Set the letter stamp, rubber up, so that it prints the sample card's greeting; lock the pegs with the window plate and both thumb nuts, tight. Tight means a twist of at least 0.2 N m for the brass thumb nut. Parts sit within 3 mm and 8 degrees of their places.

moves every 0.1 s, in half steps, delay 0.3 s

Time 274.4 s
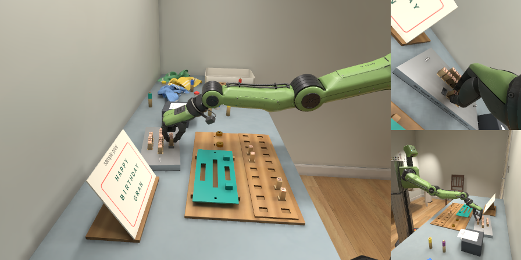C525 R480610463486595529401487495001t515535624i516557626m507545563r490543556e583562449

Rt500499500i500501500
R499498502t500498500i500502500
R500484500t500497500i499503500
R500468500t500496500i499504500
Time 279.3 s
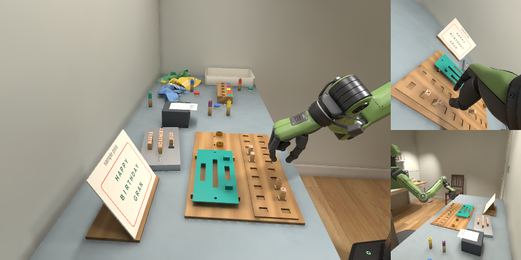C525 R556593405498597524400496508012t514528625i515565626m506544574r490540566e617584445

R503544500
R503536500
R500530500497500500500
R500522500
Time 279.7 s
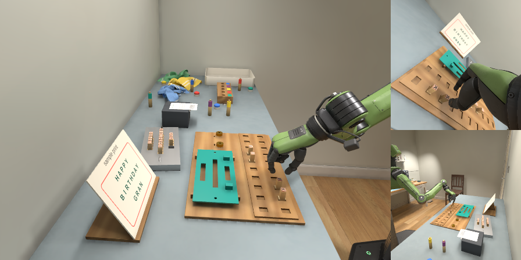C525 R557604405498597523400496508013t515527625i516566626m506544574r490540566e621588448

R500514500
hold
hold
hold
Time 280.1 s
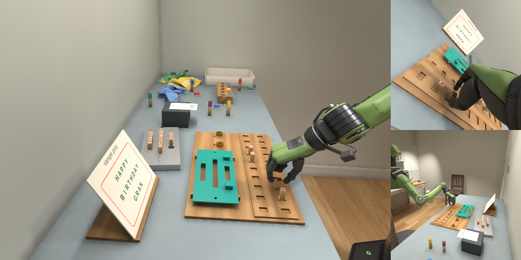C525 R557610405498598522400496508013t515527625i516566626m506544574r490540566e623590450

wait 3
Rt500506500i500493500
hold
Rt500506500i500493500
Rt500505500i501493500
Rt500505500i501493500
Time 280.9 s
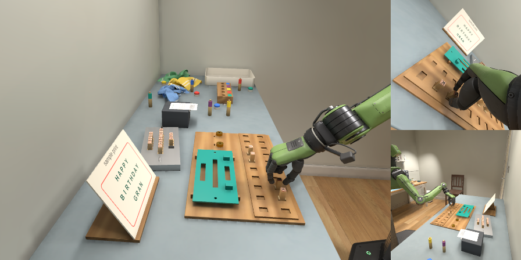C525 R557611405498598521400496508009t515530625i515563626m506544574r490540566e623590450

Rt500504499i501494498
Rt501509497i502490496m500500498r500500498
Rt502515494i503486493m500500497r500500497
R501488498t502516494i502486494m500500497r500500497
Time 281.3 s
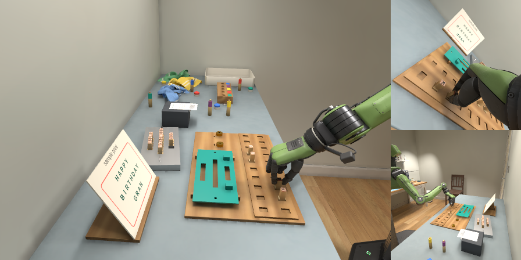C525 R557611405497598521400496508003t515533625i516558627m506544574r490540566e623590450

R501470498503500500500t502516495i502485495m500500497r500500497
R501448496504496501500m500500497r500500497
R499434489506490502500i503484494m500500497r500500497
R493428470503480502500
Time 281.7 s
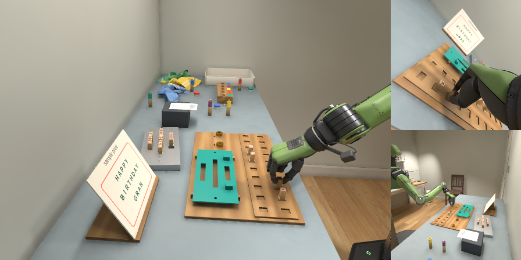C525 R557609405498598522400496508001t515534624i516557626m506544571r490540563e623590450

R486434443499472502500m500500497r500501497
R480448421494468501500
R477464409492468501500i501484494m500500497r500501498
R476478403492468501500
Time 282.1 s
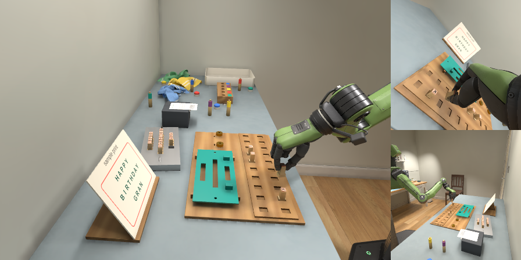C525 R556596400494597523400494497001t515534624i518557626m506544568r490540560e619587445

R474486399493466502500t503515495m500501498r500501498
R474492399495466504500
R474498396495466504500
R474500396498468503500
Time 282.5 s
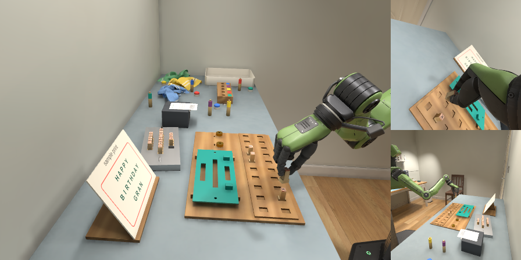C525 R551589381489598517404494474001t515534624i516557626m506544565r490542557e618583430

R474500396499468504500
R475500398498468506500
R476502400500470507500
R478502407501472506500
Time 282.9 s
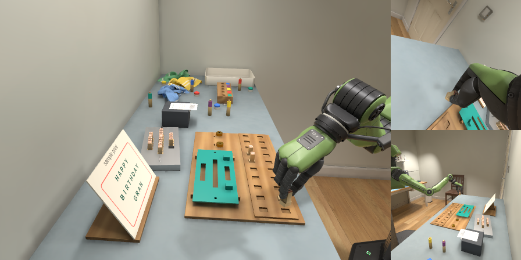C525 R545588360484598512413492452002t516534624i516557626m506545564r490542556e618578415

R481500417501474506500
R485500441501482506500
R492500471
R498502493499498502500
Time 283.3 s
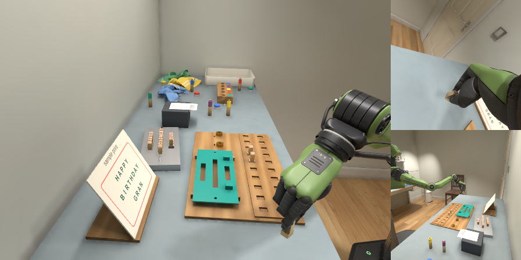C525 R540588340479597508425489434002t516534624i516557626m506545564r490542556e619567401

hold
hold
hold
hold
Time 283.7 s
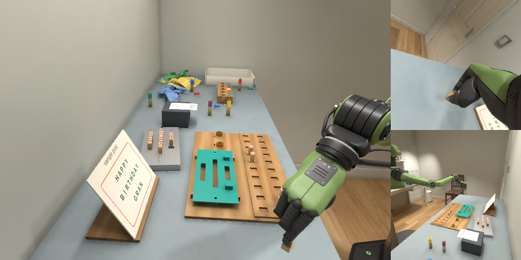C525 R538588334476597507430488430002t516534624i516557626m506545564r490542556e619560396

B503500493
B509500482
B516500468
R496504502 B522499456
B527499445
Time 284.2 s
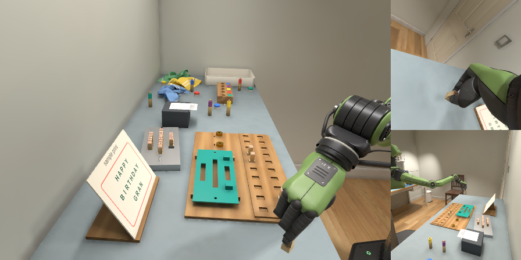C525 R538588335476597507429488430002t516534624i516557626m506545564r490542556e618560396

R498500503 B531498437
B535498430
R499500502500500500500 B538497424
B539497422
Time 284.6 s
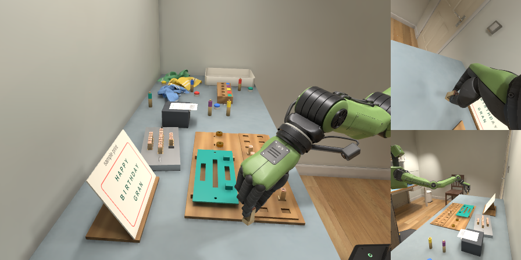C525 R522588353477597510421488439002t516534624i516557626m506545564r490542556e609560404

B538497422
B537497425
B535498430
B532498437
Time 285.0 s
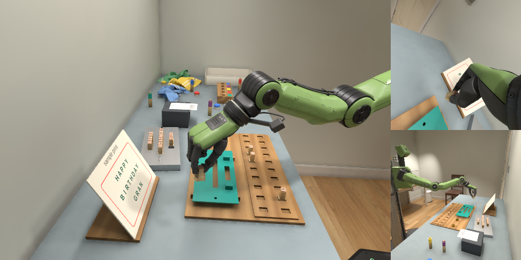C525 R499588388480597515410488458002t516534624i516557626m506545564r490542556e596560419

B527498445
B522499455
R503498500 B516499468
B510499481
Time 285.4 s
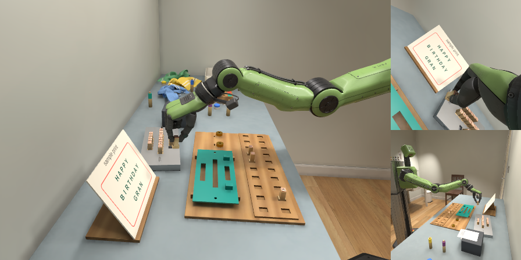C525 R485588426484597519403488478002t516534624i516557626m506545564r490542556e586560436

R502498497
R502496497
hold
hold
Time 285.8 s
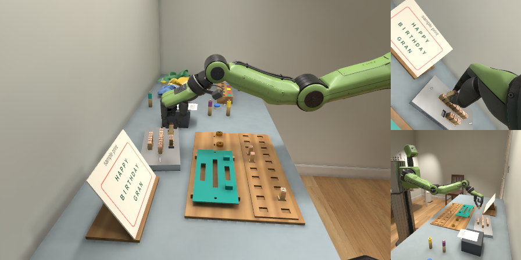C525 R481589445486597520401488488002t516534624i516557626m506545564r490542556e582560445

hold
hold
R500500500
hold
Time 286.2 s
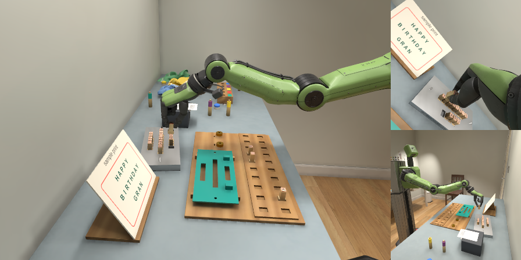C525 R481588445485597520402488488002t516534624i516557626m506545564r490542556e582560444

hold
B500500500
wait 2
R498518529501504498500
R497536556502510497500
R497548563500512497500
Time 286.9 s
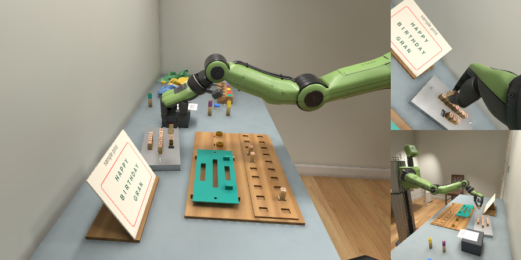C525 R481588445485597520402488488002t516534624i516557626m506545564r490542556e582560445

R498552549498510496500
R498554529
R500550510500502500500
R500542503
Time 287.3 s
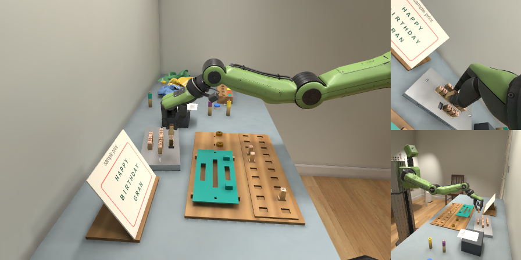C525 R480594454488597521401489493002t516534624i516557626m506545564r490542556e582559448

R502532501
R500516500
R501506498
hold
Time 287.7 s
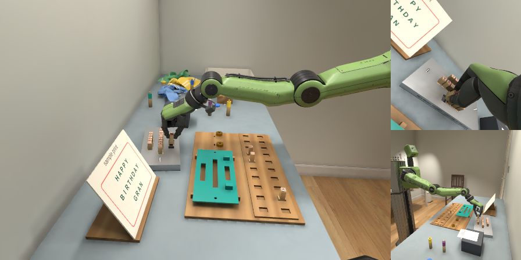C525 R480605458490597521401491495002t516534624i516557626m506545564r490542556e582559449

hold
hold
hold
hold
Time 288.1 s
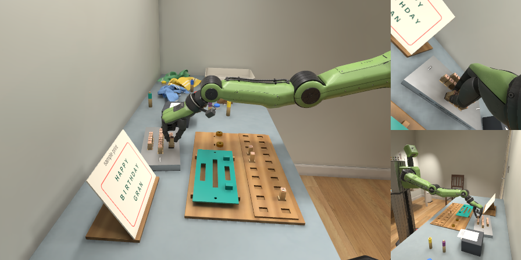C525 R480607458490597521401490495002t516534624i516557626m506545564r490542556e582559449

R498500499500500503500
R498500499501500506500
R500502500
R500502500
R499504502
R500504500t501515495m500500499r500501500
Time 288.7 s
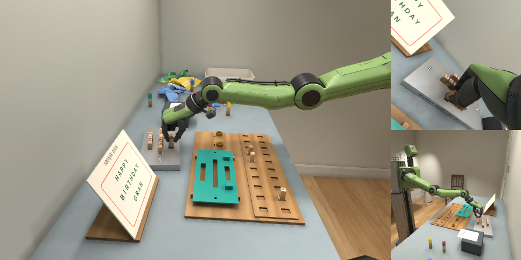C525 R480607458487597521401488495002t516534624i516557626m506545564r490542556e583561449

hold
R503504500
R503504500
R501506498
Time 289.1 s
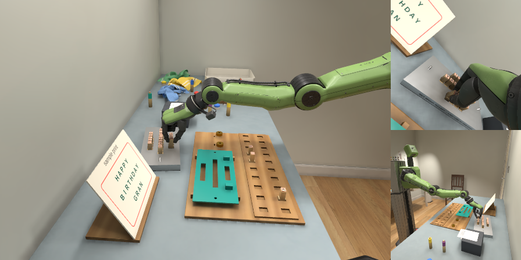C525 R480608458487597521401488495002t515534624i516557626m506545563r490543555e583561449

R498508499
R497510500
hold
hold
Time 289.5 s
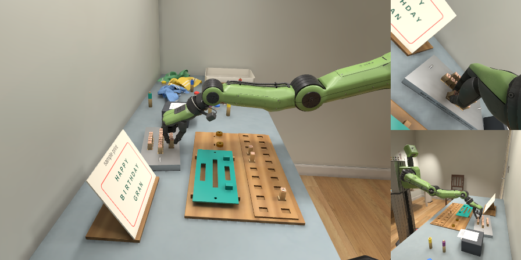C525 R480609458487597521401488495002t515534624i516557626m506545563r490543556e583562449

hold
Rt501508498i501492498
Rt501500500i500499500
Rt500498500i500501500
R498498499t500497500i500502500
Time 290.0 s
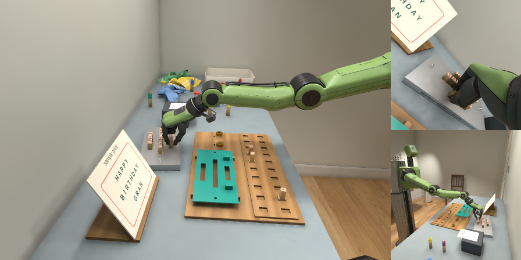C525 R480610458487597521401488495002t515534624i516557626m506545563r490543556e583561449

R498484499t500497499i500504499
R500466500500502500500t500494500i499508499m500500502r500499502
R502446501497506500500t500497500i499507499m500497504r500499505
R503432502491512498500t500499500i499504500m500500505r500499505
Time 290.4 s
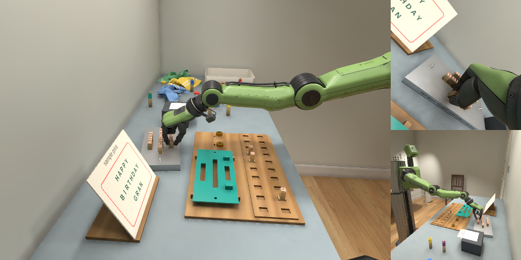C525 R480610458487597521401488495005t515532625i516559626m506545563r490543556e583560449

R505418504484518498500m500500504r500499505
R510408507480524497500i500499500m500500502r500499505
R519404512480528497500m500501504r500499504
R532406517480530497500r500499503
